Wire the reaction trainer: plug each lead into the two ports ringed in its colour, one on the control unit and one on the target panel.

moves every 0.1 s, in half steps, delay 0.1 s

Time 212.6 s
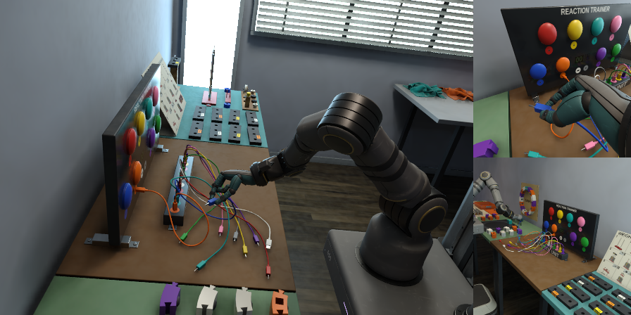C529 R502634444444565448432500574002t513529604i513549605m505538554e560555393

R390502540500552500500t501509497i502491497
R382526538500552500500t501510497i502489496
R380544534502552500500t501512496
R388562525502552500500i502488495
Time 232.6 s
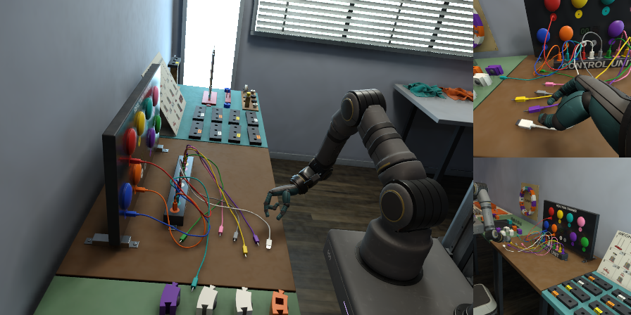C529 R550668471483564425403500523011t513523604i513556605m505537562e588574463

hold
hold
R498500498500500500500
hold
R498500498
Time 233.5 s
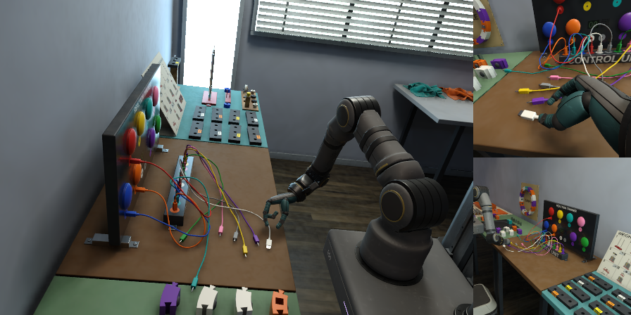C529 R550673467485564425402500520011t513523604i513556605m505537562e587576463

R491532460
R492528464
R493522470
R494518475
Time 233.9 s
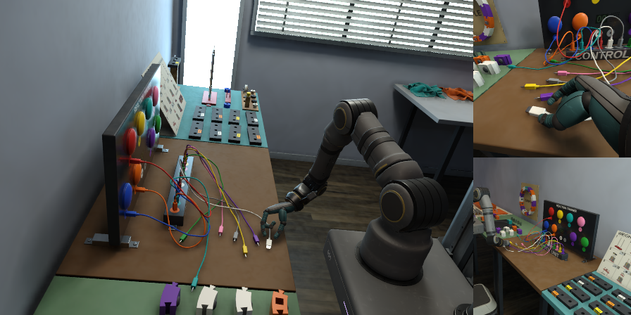C529 R549678461486564425402500519011t513523604i513556605m505537562e586578464

R497514483
hold
hold
Rt500502500i500498500
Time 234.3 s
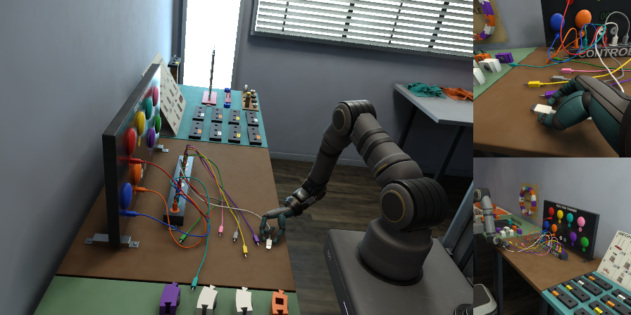C529 R548679459486564425402500519011t514523604i513556605m505537562e586579464

Rt499504500i500496500
R498500500
Rt499504500i500496500
Rt499504500i500496500
Rt499505500i500496500
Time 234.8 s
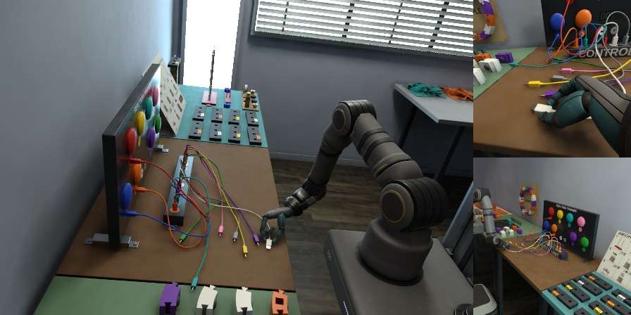C529 R548679459486564425402500519006t514526605i513553605m505537562e586579464

Rt499503499i500497499
Rt500507497i501493497m500500498
Rt500512496i502489496m500500497
Rt500508498i501493498
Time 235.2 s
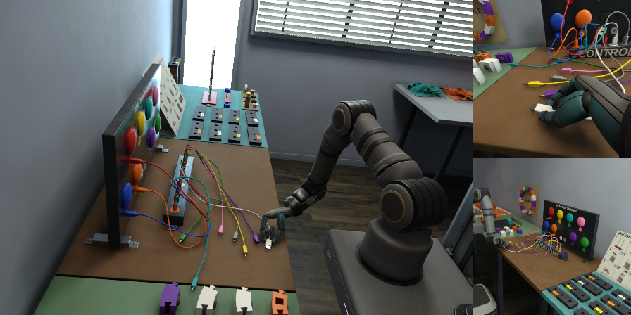C529 R548679459486564425402500519004t514527604i513551605m505537561e586579464

Rt499504499i500497499m500500497
Ri500496499m500500497
hold
Rm500500497
hold
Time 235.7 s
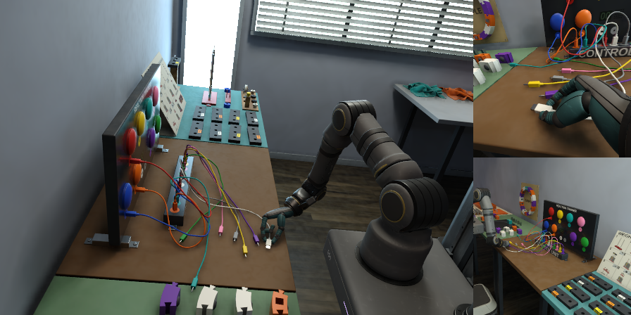C529 R548679459486564425402500519005t514527604i513552605m505537556e586579464

hold
Re519498505
Re556500516
Rt500505499e587506523
Re607514525
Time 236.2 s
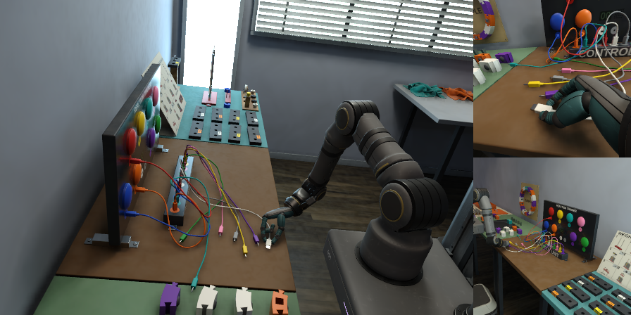C529 R548679459486564424402500519005t514527604i513552605m505537555e592579466

R500500500e612520520
Rt500506498i501494498e613528514
Rt500507498i501493498m500501499e608536509
Rt500509497i502491497m500501498e607544502
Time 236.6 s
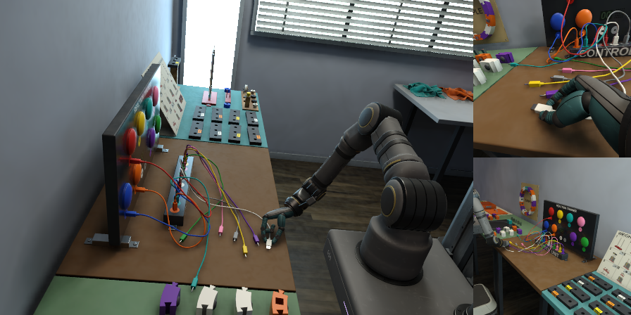C529 R548679459486564424402500518004t514527604i513552605m505537555e609582468

Rt500510497e600550497
R498500502t500508497e595558492
Rt499504499i500495499e588560487
Ri500496499e580568483
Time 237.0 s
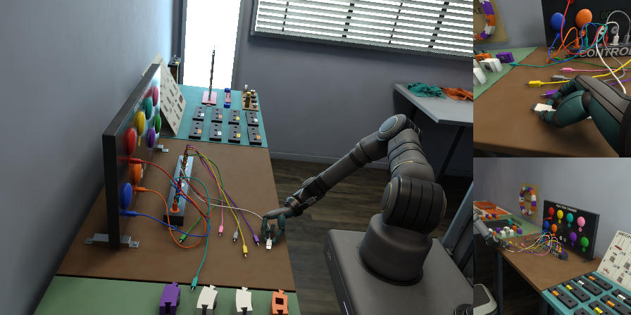C529 R548679459486564424402500518005t514527604i514552605m505538553e623591468

Rm500499501e572570480
R497486504e560550480
R497462506m500500502
R493440505500508498500
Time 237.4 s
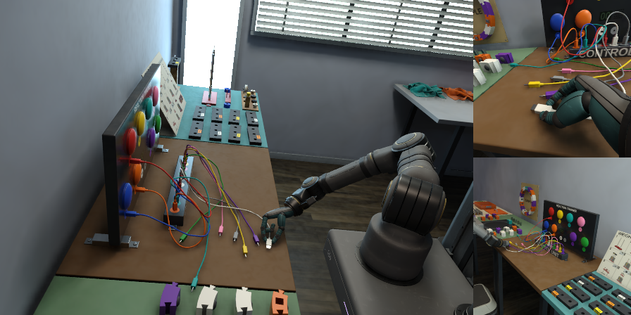C529 R548678460485564424402500519005t513527604i513552605m506537554e633599465

R486424502500520498500
R478420496500532500500
R471416493500540500500
R467418494500546500500
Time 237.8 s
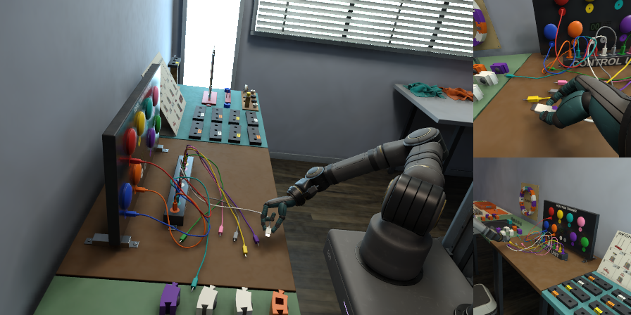C529 R545666460476564427405500532005t513527604i513552605m506538555e638590461

R462418497500548500500
R455420500500550500500
R449422503500550502500
R440426506500550502500
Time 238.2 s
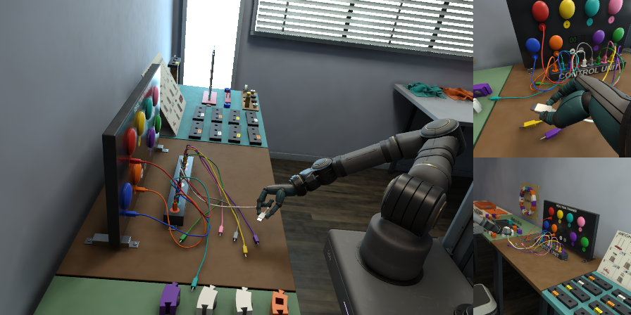C529 R538653460458565436417500555005t513527604i513552605m506538555e642581457

R434430507500550500500t501504499
R422432503500550500500
R413436497500550500500t501505499
R405440485500550502500e431460521
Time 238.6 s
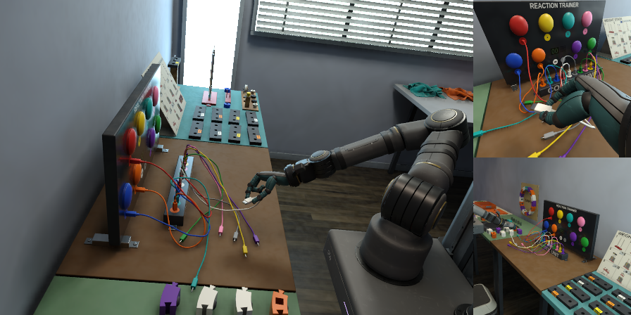C529 R527642461443565450434500575005t513527604i513552605m506538555e639575456

R399444474500552502500e410458525
R396448457500552502500t501506498i500494498m500500499e388456525
R396452443500552500500t502507498i501493498e370462524
R403454430500550500500t501509497i501491497m500500498
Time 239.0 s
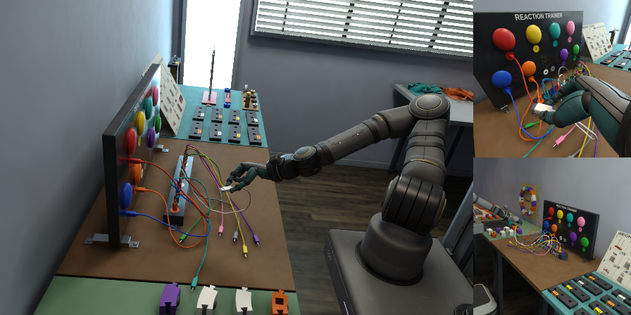C529 R511634457431564467457501590005t514527604i513552605m506538555e624568460

R414456420500550500500t501510497
R446456413502550500500t501511497i502489497
R489456411502550500500m500500499
R518460422502544500500
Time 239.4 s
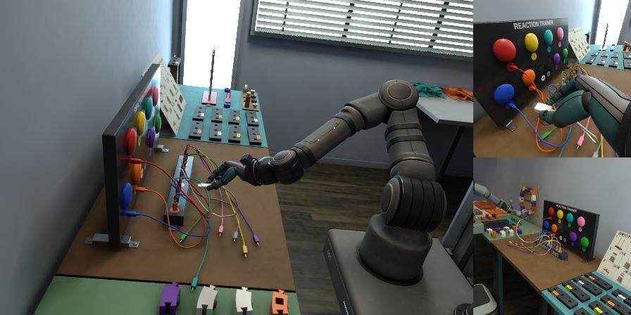C529 R500627445425564486482501598004t514528604i513552605m506538553e603563460

R528466442502536500500t500509497i501490497
R520478465502526498500t500511496i501489496
hold
Rt500507498i501492498
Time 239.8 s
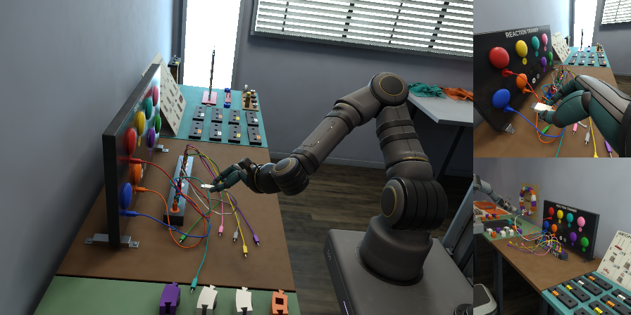C529 R504623437423564499499500600004t514528604i513551605m506538553e595560456

R500498500500502500500t500504499i501496499
Rm500500501
Rm500500502
hold
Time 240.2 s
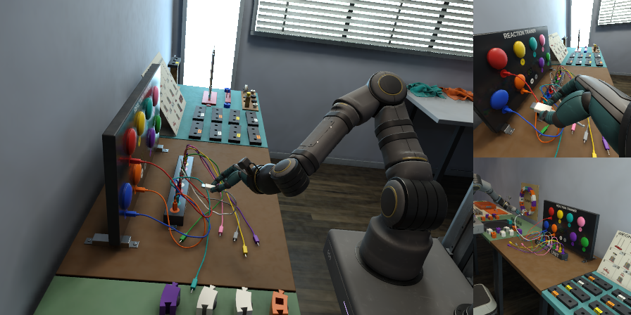C529 R504623437423564500499500600005t514527604i513552605m506538554e595559456

B500497500
B500489500
B500477501
B500464501
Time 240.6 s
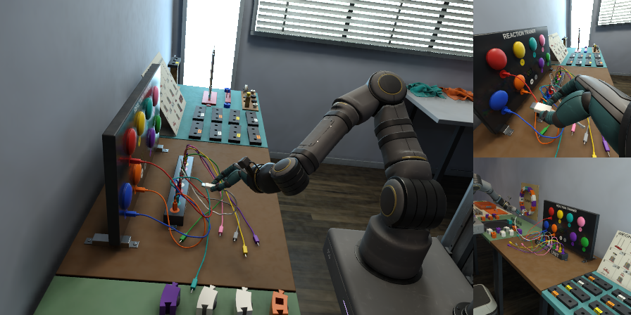C529 R504623441423564500499500600005t514527604i513552605m506538555e595560460

B500454501
B500445501
B500438502
B500432502
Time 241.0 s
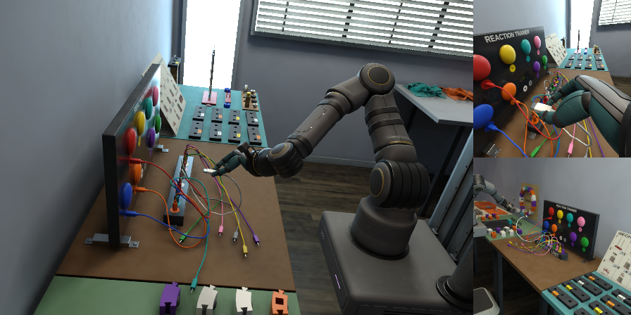C529 R503623462423564499499500600005t514527604i513552605m506538555e594560481

B500430502
B500429501
B500430501
B500433502
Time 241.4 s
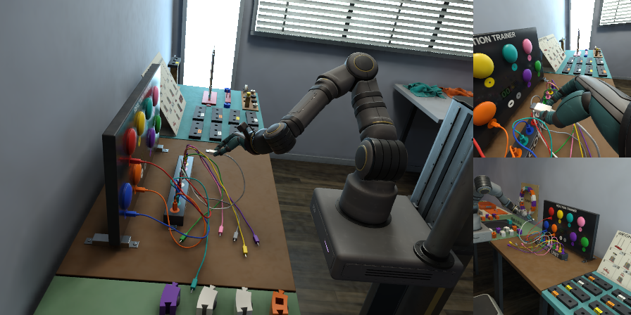C529 R503623490423564499499500600005t514527604i513552605m506538555e594560510

B500439502
B500446501
B500456501
B500466501
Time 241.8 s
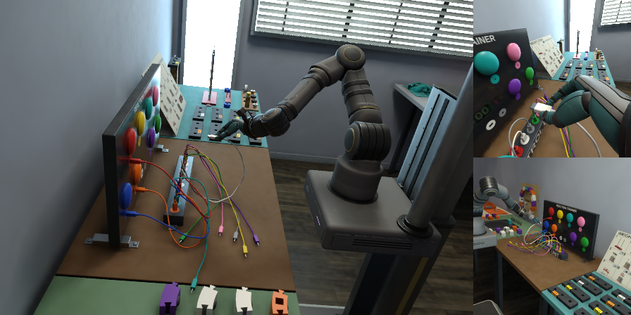C529 R502623513423564498498500600005t514527604i513552605m506538555e593560532

B500478501
B500489500
hold
hold
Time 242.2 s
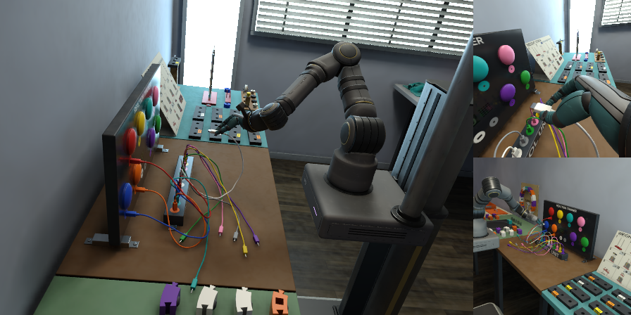C529 R502623518423564498498500600005t514527604i513552605m506538555e593560538

hold
hold
hold
R479506494
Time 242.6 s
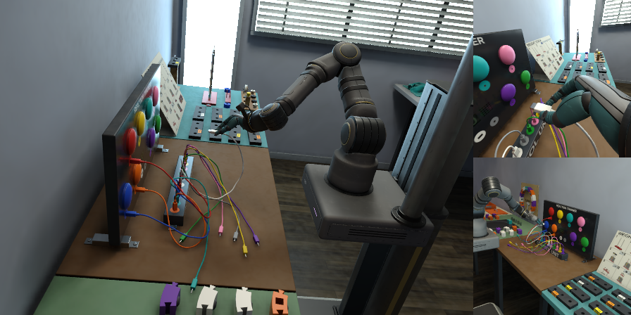C529 R502623518423564498498500600005t514527604i513552605m506538555e593560538

R456514488
R425528478
R404540470e391540484
R396552460e380554477
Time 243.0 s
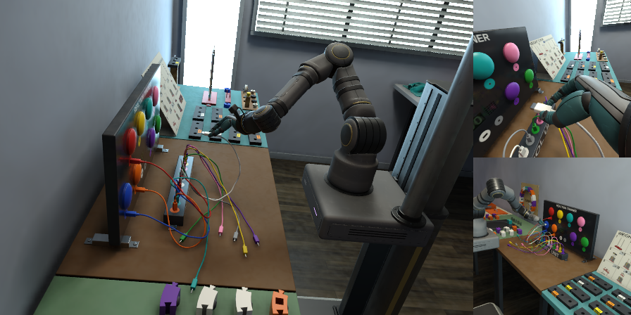C529 R493626515423564498498500600005t514527604i513552605m506538555e582562536

R394564456t501506499i501493498e379566471
R400572459t501507498i501492497e389570465
R405578466500502500500t501508498i501491497m500500499e401574463
R413582475t501510497i501490497
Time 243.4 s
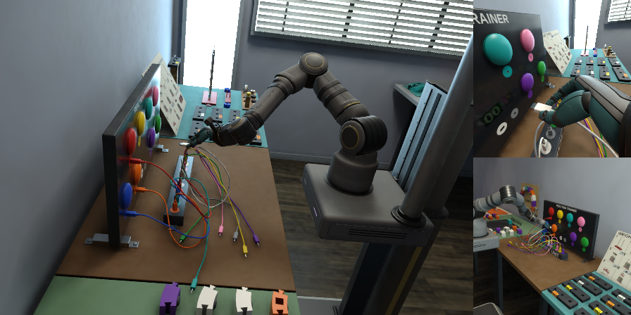C529 R477636509423564499498500600005t514527605i513551605m506538555e565572532

R420584483t500511497i501490497m500500498
R427586488t501511496i502489496
R430588493
R433588498
